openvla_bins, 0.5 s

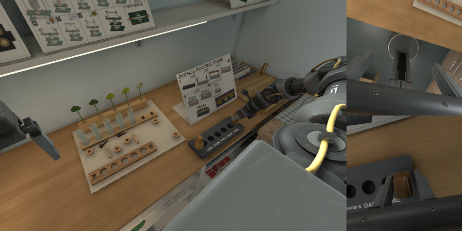R 353 8 917, -24 38 89, 81 -42 40, 38. L -270 97 279, 0 69 72, 77 -46 45, 110. Base. Head -40 46. Camera 1617, 0 -69 -72

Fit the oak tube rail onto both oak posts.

132 115 104 128 128 128 177 128 128 128 128 128 128 255 128 128 128 128 128
